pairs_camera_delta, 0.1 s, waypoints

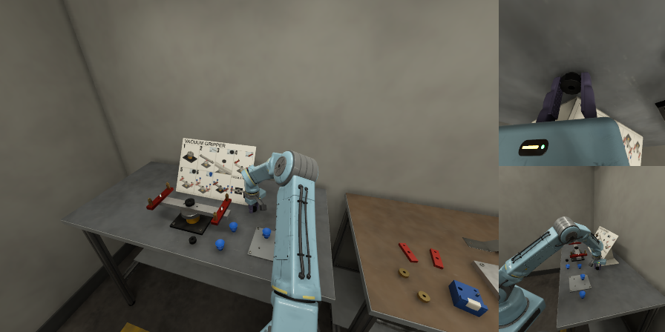R 12 213 930, 0 87 49, -72 34 -60, 28. Base. Camera 664, 0 -87 -50

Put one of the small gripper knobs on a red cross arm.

position x=+0 y=-17 z=-10 rotation rx=+0.0 ry=-0.5 rz=-0.4 grip=-28 | base forward=+0 left=+0 turn_left=+0.0
